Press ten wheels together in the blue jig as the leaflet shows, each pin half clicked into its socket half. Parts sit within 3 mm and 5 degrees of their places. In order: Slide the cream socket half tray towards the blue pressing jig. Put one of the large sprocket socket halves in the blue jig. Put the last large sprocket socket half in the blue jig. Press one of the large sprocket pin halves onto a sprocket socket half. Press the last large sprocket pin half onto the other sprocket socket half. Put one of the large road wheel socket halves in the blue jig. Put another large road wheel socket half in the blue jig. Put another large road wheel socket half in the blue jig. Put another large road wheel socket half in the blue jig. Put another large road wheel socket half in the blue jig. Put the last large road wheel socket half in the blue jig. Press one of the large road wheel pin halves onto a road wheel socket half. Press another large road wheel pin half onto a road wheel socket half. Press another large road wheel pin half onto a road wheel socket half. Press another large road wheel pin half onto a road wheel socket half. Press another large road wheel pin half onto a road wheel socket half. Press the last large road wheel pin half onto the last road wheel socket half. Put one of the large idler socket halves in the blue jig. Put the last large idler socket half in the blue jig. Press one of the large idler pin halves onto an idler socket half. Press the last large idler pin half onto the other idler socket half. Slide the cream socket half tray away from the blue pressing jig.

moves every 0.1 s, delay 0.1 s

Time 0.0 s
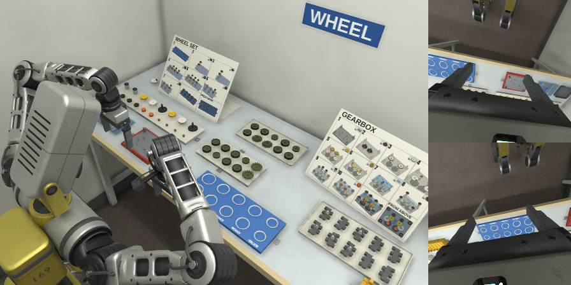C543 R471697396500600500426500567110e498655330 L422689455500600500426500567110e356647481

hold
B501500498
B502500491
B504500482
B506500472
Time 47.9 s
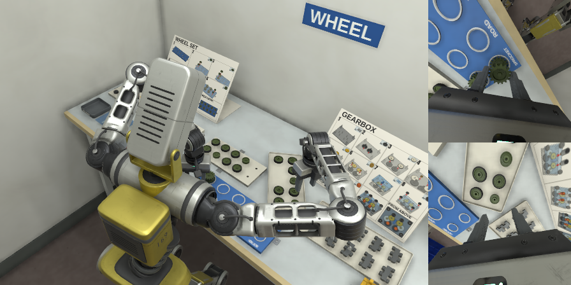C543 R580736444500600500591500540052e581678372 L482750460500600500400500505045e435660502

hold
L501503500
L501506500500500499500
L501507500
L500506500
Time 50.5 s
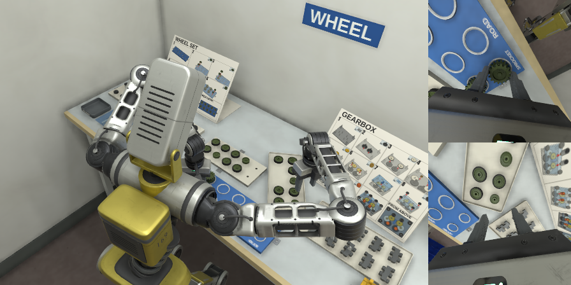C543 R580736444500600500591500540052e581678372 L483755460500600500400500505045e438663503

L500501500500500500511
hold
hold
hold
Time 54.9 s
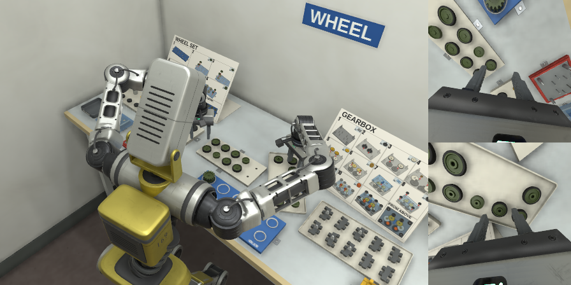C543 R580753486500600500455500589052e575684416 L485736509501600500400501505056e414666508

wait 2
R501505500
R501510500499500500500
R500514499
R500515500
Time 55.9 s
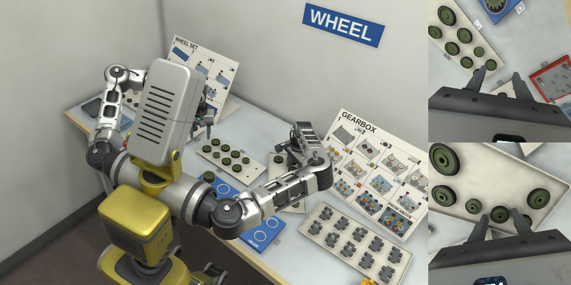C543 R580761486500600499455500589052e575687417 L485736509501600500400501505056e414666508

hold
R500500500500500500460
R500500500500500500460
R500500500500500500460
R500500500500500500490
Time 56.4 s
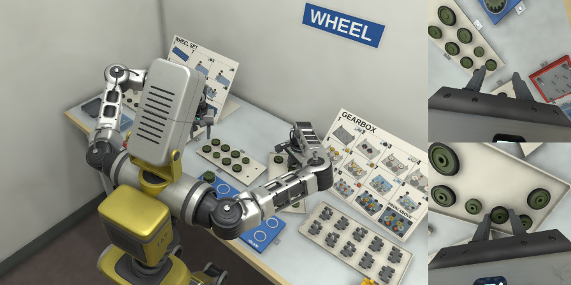C543 R580761486500600499455500589039e575688417 L485736509501600500400501505056e414666508

R500495500500500500490
R500487500500500500490
R498475498
R495463494
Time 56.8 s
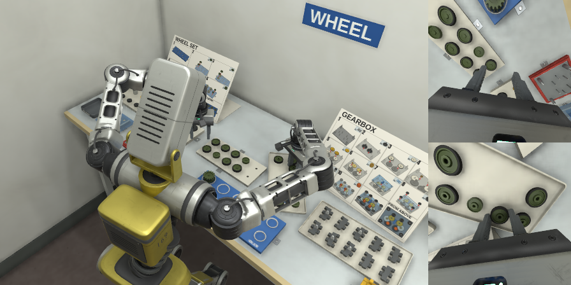C543 R580757486500600500455500589039e575686417 L485736509501600500400501505056e414666508

R487462485
R477473473500500500500
R470485464e509485466
R466494460
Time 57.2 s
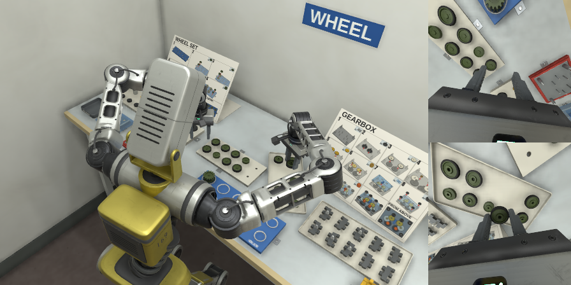C543 R573743478500600500455500589039e577679408 L485736509501600500400501505056e414666508

R465499459
R466501459
R465501459
R465500459e503500474
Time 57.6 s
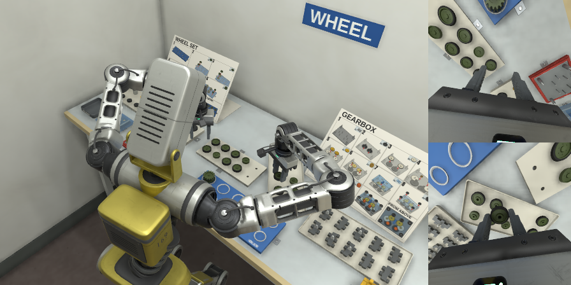C543 R559743461500600500455500589039e581677394 L485736509501600500400501505056e414666508

R466501460e501499478
R467502462e501500480
R470503465e501502484
R474505469e501503487
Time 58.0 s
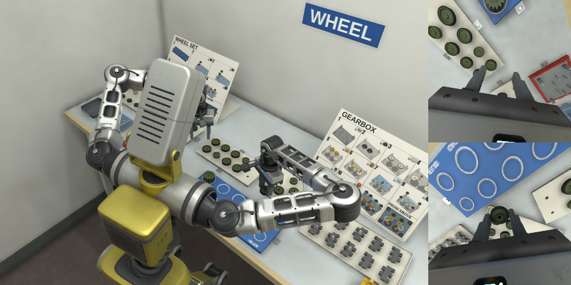C543 R544743444500600500455500589039e581677384 L485736509501600500400501505056e414666508

R481509477 L500500500
R488514486
R494515494
R498512498
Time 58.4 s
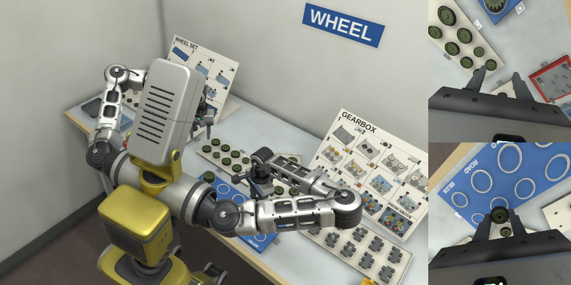C543 R537747435500600500455500589039e582678380 L485736509501600500400501505056e414666508

R499507499
R500503500
hold
hold
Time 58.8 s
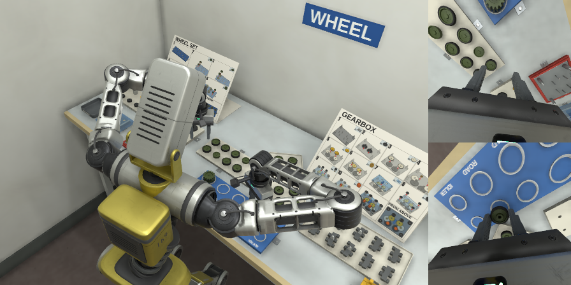C543 R537750435500600500455500589039e582680381 L485736509501600500400501505056e414666508

hold
R500506501
R501512501
R501515501
R500516500
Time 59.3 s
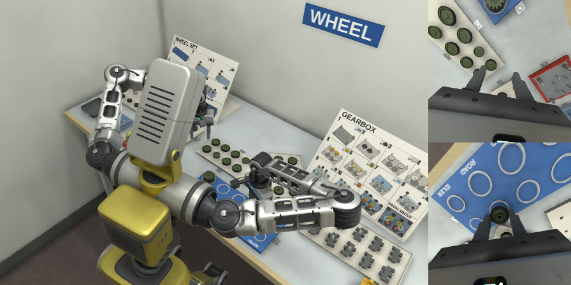C543 R537752435500600500455500589039e582681382 L485736509501600500400501505056e414666508

R500514500
R500510500
R500505500
hold
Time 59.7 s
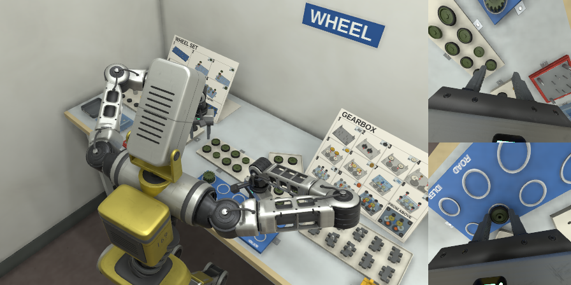C543 R537758435500600500455500589039e583683383 L485736509501600500400501505056e414666508

hold
R500502500500500500511
hold
hold
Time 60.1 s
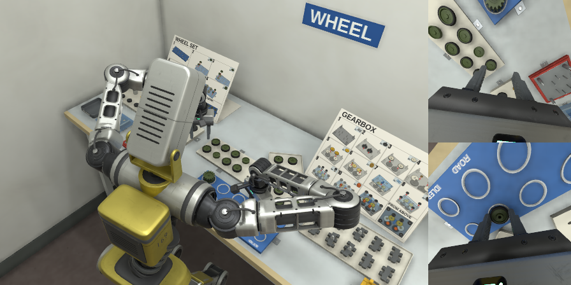C543 R537758435500600500455500589049e583683383 L485736509501600500400501505056e414666508

hold
R500496500
R500486500e499492496
R502474505e498487496
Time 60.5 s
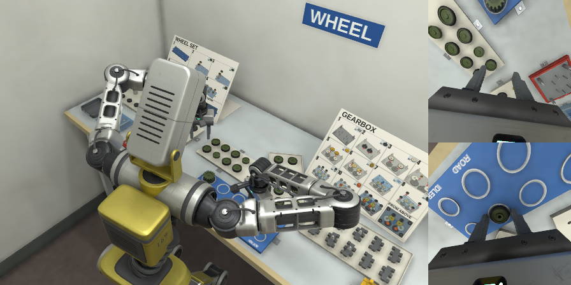C543 R537757435500600500455500589050e583683383 L485736509501600500400501505056e414666508

R506464514500498500500e497484500
R512467527e496484511
R518479539500498500500e496487522
R522491547500497500500
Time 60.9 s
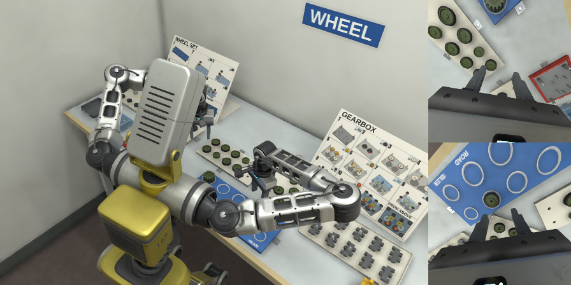C543 R541744444500600500454500589050e582677384 L485736508501600500400501505056e414666508

R524497551500497500500
R524500551500497500500
R523500551
R523501551501498500500e489499537
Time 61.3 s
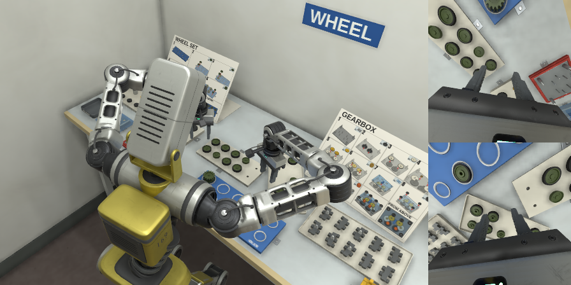C543 R551742465499600499450500586050e579675398 L485736509501600500400501505056e414666508

R524501551501497499500
R524501550501497499500
R523502549
R521506545500498500500
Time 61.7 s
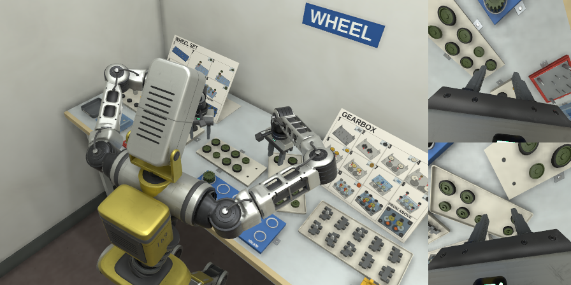C543 R561742487499600500447500585050e574676415 L485736509501600500400501505056e414666508

R518511538500498499500
R513516528501498499500
R508521515
R504520506
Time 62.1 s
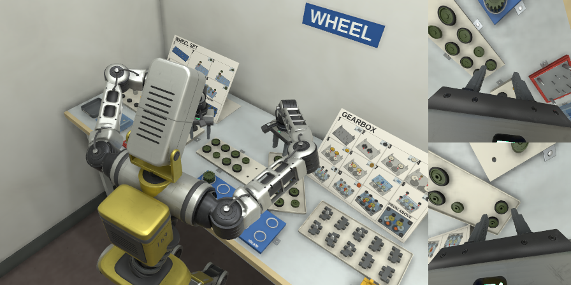C543 R567747501499600500444500583050e566683429 L485736509501600500400501505056e414666508

R502515502
R500509500
R500504500
hold
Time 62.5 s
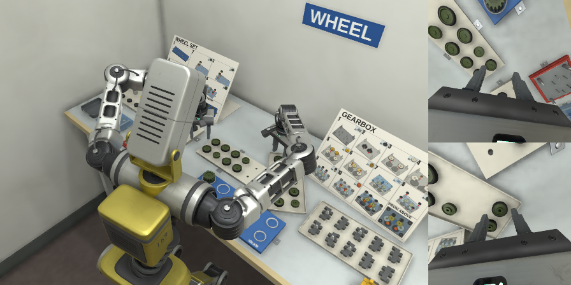C543 R568753502500600500444500583050e565686431 L485736509501600500400501505056e414666508

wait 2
R500504500
R501509500
R501514500
R500515500
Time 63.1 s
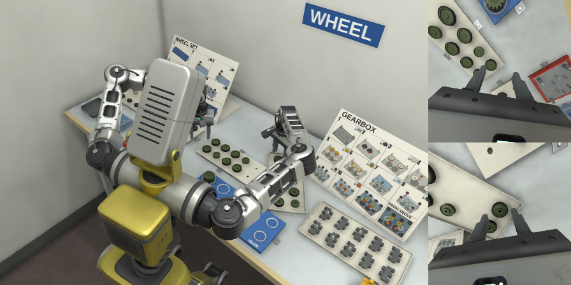C543 R568755502500600500444500583050e565687431 L485736509501600500400501505056e414666508

R500512500
R500508500
R500505500
hold
